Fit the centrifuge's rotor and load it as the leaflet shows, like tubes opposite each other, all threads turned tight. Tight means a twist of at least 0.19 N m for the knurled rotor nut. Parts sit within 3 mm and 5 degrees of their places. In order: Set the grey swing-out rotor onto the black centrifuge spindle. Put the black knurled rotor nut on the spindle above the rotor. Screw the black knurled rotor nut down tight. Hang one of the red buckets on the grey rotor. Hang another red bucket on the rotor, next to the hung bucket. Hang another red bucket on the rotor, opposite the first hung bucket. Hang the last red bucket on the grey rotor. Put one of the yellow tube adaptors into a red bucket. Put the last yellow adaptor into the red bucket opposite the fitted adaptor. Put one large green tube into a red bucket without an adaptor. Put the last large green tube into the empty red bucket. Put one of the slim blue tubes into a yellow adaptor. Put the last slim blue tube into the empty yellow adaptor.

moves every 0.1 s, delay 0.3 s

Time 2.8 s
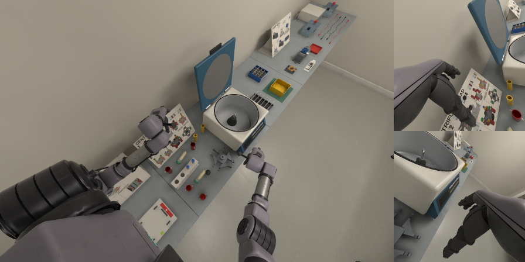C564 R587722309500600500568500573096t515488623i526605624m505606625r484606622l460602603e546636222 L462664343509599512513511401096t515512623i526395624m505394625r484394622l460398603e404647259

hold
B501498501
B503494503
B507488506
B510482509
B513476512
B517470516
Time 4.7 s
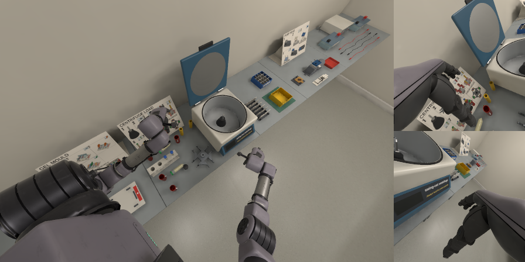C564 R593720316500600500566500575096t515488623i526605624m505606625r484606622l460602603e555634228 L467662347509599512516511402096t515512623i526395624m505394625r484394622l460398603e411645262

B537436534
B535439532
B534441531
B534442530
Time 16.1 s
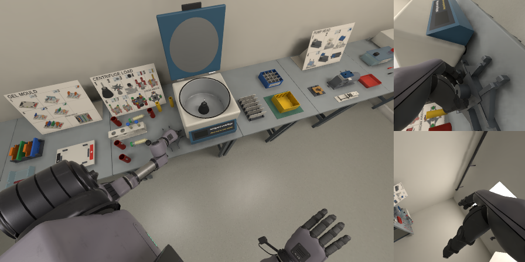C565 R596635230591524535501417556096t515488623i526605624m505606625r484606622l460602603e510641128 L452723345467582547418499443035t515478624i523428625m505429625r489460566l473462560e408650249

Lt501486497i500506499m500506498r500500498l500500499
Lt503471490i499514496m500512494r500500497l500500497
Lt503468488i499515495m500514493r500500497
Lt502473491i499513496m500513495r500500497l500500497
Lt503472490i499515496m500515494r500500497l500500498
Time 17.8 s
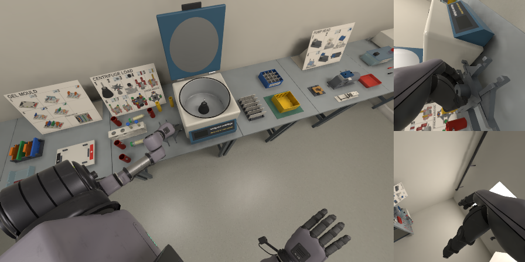C565 R596635229590524535500417556096t515488623i526605624m505606625r484606622l460602603e510641128 L450700348467582547418499443026t515474624i522433625m505433625r488458556l472460551e396645251

L507445506501500500500
L514451512501501500500
L522457519500502500500
L532473527500502500500
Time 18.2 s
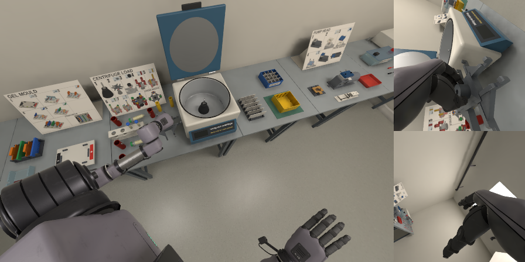C565 R596635230590524535501417556096t515488623i526605624m505606625r484606622l460602603e510641128 L452677350467582547418500443026t515474624i522433625m505433625r488457555l472460551e389640259

L539487533501502500500
L544496534501503499500
L544498535500504500500
L542499535500503500500
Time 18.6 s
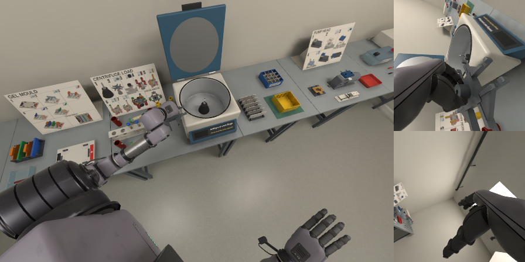C565 R596635229591524535501417556096t515488623i526605624m505606625r484606622l460602603e509641128 L464665360468582548416500445026t515474624i522433625m505433625r488457555l472460551e404646270

L543499535501503500500
L543499534501503500500
L542500534501503499500
L541503535501503499500
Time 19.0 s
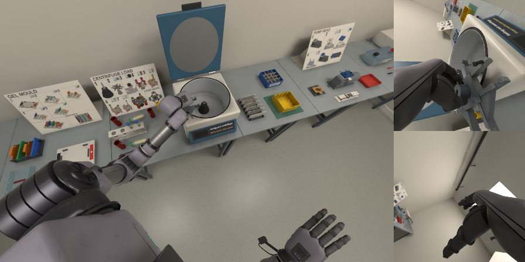C565 R596635229591524535501417556096t515488623i526605624m505606625r484606622l460602603e509641128 L481665373471582549414500449026t515474624i522433625m505433625r488457555l472460551e425650277

L542507535501503500500
L539511532501503500500
L535514528501503499500
L523517519
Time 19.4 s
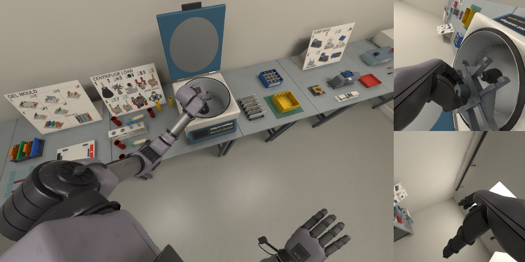C565 R596635229591524535501417556096t515488623i526605624m505606625r484606622l460602603e509641128 L499667388473582550412500453026t515474624i522433625m505433625r488457555l472460551e447646287

L511517509
L502512502
L500504501
hold
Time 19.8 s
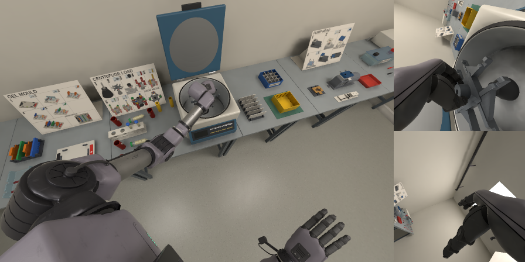C565 R596635229591524535501417556096t515488623i526605624m505606625r484606622l460602603e509641128 L511674398475582551410500456026t515474624i522433625m505433625r488457555l472460551e462638295

hold
hold
hold
hold
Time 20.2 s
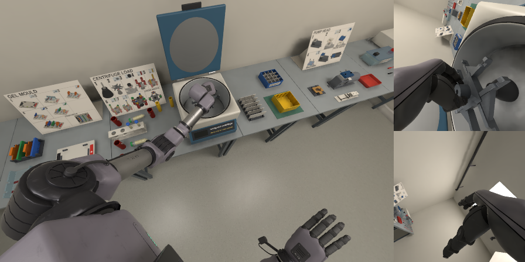C565 R596635229591524535501417556096t515488623i526605624m505606625r484606622l460602603e510641128 L511676398475582552410501456026t515474624i522433625m505433625r488457555l472460551e462638295

L500498501
L500497502
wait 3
L500503500499500500500
L501506500
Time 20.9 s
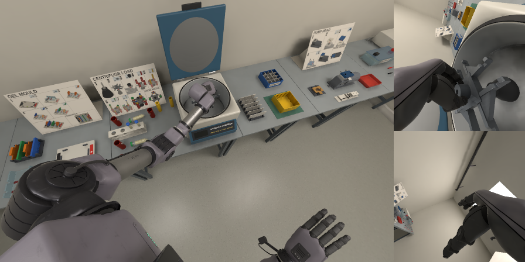C565 R596635229591524535501417556096t515488623i526605624m505606625r484606622l460602603e510641128 L511675399475582552410501456026t515474624i522433625m505433625r488457555l472460551e462638295

L501509499498500500500
L501509499498500499500
L500509500
L500507500499500499500
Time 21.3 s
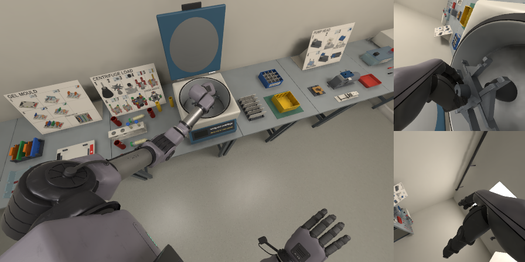C565 R596635229591524535501417556096t515488623i526605624m505606625r484606622l460602603e510641128 L512678399475583550410500456026t515474624i522433625m505433625r488457555l472460551e462637295

L500506500
L501505501
L501504501
L501503500
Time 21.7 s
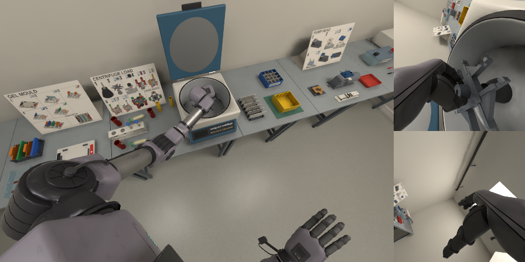C565 R596635229591524535501417556096t515488623i526605624m505606625r484606622l460602603e510641128 L512683398476584548410500456026t515474624i522433625m505433625r488457555l472460551e462637296

L500503500
L500503500
hold
hold
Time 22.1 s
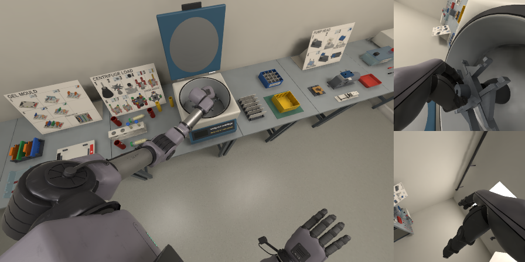C565 R596635229591524535501417556096t515488623i526605624m505606625r484606622l460602603e510641128 L512685398476584548410500456026t515474624i522433625m505433625r488457555l472460551e463637296

hold
L501501501
L501505502500501501500
L501507502
L501507501500500500500
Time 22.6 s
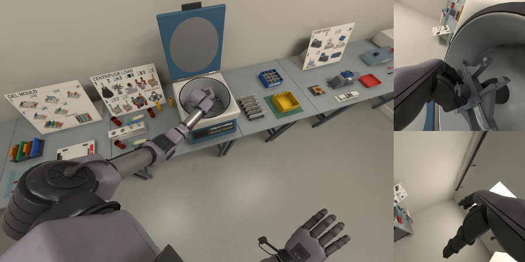C565 R596635229591524535501417556096t515488623i526605624m505606625r484606622l460602603e510641128 L512686398476584548410500456026t515474624i522433625m505433625r488457555l472460551e463637296

L500507501
L500506501
L500505501
L500504501
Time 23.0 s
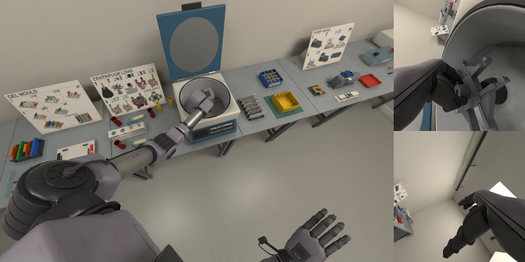C565 R596635229591524535501417556096t515488623i526605624m505606625r484606622l460602603e510641128 L512690399476584548410499456026t515474624i522433625m505433625r488457555l472460551e464636297

L500501501
L500500501
Lt505462483m500521490
hold
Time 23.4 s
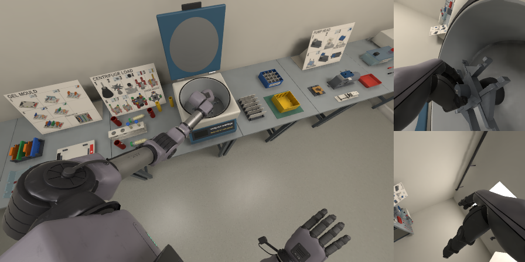C565 R596635229591524535501417556096t515488623i526605624m505606625r484606622l460602603e510641128 L512692399476584548410500456026t515474624i522433625m505433625r488457555l472460551e464636297

hold
L501499501t502479494i499510497m500511496
Lt499500500i500501500m500501500
L500499501t499500500i500499500m500499500
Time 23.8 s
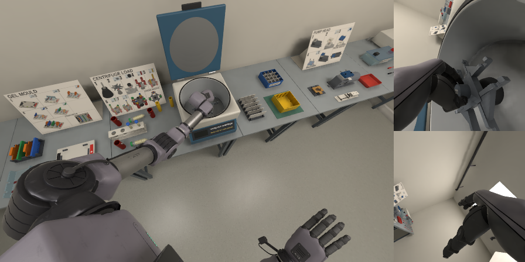C565 R596635229591524535501417556096t515488623i526605624m505606625r484606622l460602603e510641128 L511693399476584548410500456026t515474624i522433625m505433625r488457555l472460551e464636297

Lt499500500
Lt500499500i500499500m500499500
Lt500500499i500499500m500499500
Lt500504499i500496500m500495500r500500501
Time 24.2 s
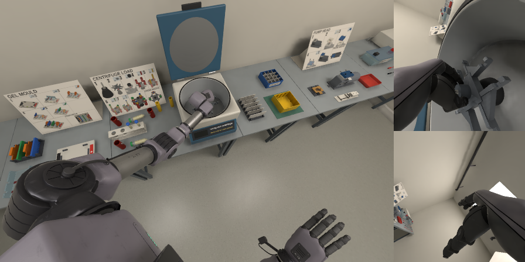C565 R596635229591524535501417556096t515488623i526605624m505606625r484606622l460602603e510641128 L512693399476584548410500456030t515477625i522431625m505432626r488457555l472460551e464636297

Lt500506499i501492499m500494499r500502505l500501504
Lt500505500i501494500r500502507
Lt500501500i500498500m500498500r500502507l500501505
Li500502500r500501505l500501504
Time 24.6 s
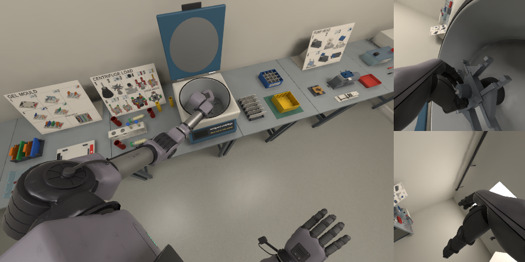C565 R596635230591524535501417556096t515488623i526605624m505606625r484606622l460602603e510641128 L512693399476584549410500456038t515480624i523427625m505427626r488458557l472460552e464636297

Li500502500r500500504l500501504
hold
Lt500499501
hold
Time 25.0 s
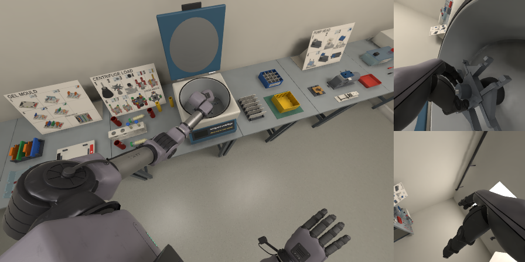C565 R596635230591524535501417556096t515488623i526605624m505606625r484606622l460602603e510641128 L512693399476584548410500456041t515482624i523425625m505425625r489460565l473462558e464636297

hold
hold
L500501499
hold
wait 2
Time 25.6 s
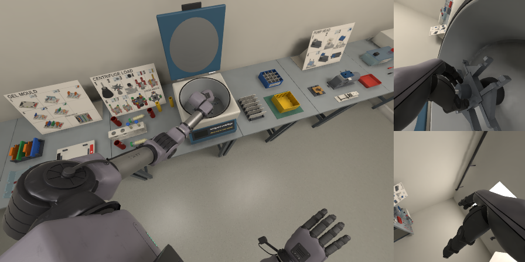C565 R596635230591524535501417556096t515488623i526605624m505606625r484606622l460602603e510641128 L512693399476584548410500456040t515481625i523425625m505425625r489460566l473462559e464636297

L500493500t500501500i500499500m500499500
L500485500
L498476498499500500500t500505500i500495500m500496500
L493470494498500499500t500506500i500495500m500495500
L484470485495499497500
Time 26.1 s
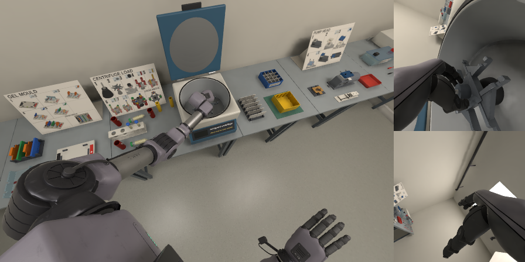C565 R596635229591524535501417556096t515488623i526605624m505606625r484606622l460602603e510641128 L512692399476584549410500456040t515481625i523425625m505425625r489460566l473462559e464636296

L475476477492498496500
L470480472490498496500
L468482471490498495500
L468484472490498495500
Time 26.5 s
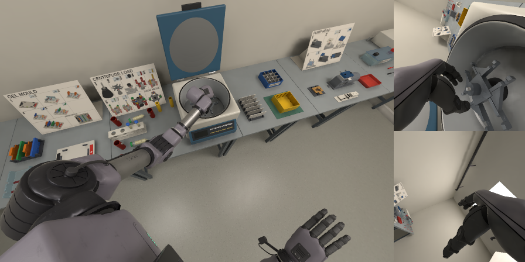C565 R596635230590524535501417556096t515488623i526605624m505606625r484606622l460602603e510641128 L507679394478587544411500455051t515486625i523420625m505420626r489460566l473462559e454641293

L470486473490498495500
L476488478492498496500
L484492484494499497500
L492496492
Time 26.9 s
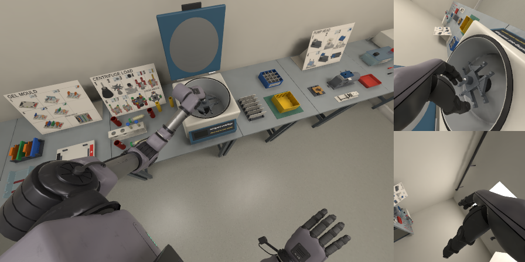C565 R596635229590524535501417556096t515488623i526605624m505606625r484606622l460602603e510641128 L496673383483593533412500453052t515487625i523420625m505420626r489460566l473462559e441645290

hold
hold
hold
hold
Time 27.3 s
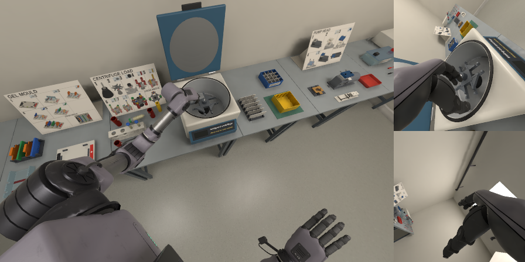C565 R596635230590524535501417556096t515488623i526605624m505606625r484606622l460602603e510641128 L488669375487596525412500452052t515487625i523420625m505420626r489460566l473462559e428645290

hold
hold
L499500501
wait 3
B499501501
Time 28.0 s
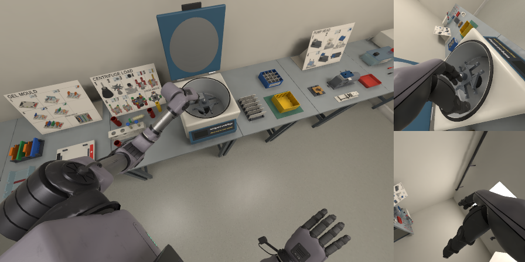C565 R596635230591524535501417556096t515488623i526605624m505606625r484606622l460602603e510641128 L488669375487596525412500452052t515487625i523420625m505420626r489460566l473462559e428645290

B496503510
B490507527
B483511545
B478514556
B475516561
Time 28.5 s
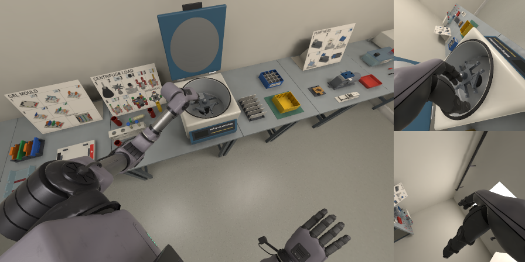C565 R595635231590524537499417556096t515488623i526605624m505606625r484606622l460602603e510641129 L484669376486596524413500450052t515487625i523420625m505420626r489460566l473462559e423645288

B477515558
B482512546
B488508532
hold
